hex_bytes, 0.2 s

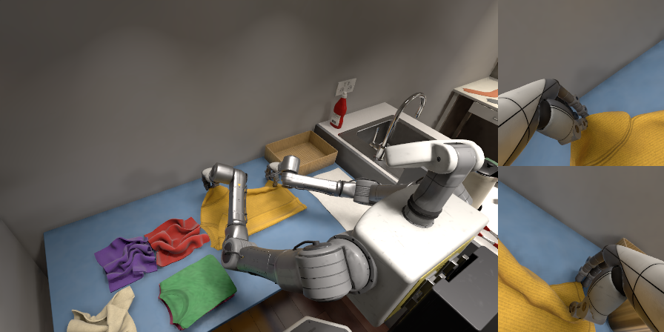R 174 1052 1096, -1 100 3, -40 -3 92, 36, tips 15 26 134, 25 78 135, 7 78 135, -11 78 131. L -116 991 978, -4 100 7, 52 8 -85, 0, tips 20 -55 129, 27 -63 136, 6 -58 134, -11 -55 131. Base. Camera 1081, 4 66 75, 100 -5 0

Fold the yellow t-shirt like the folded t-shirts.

803803846800800800A66800800800800800800800800800800800800800800800800800800FFF800800800800800800800800800800800800800800800
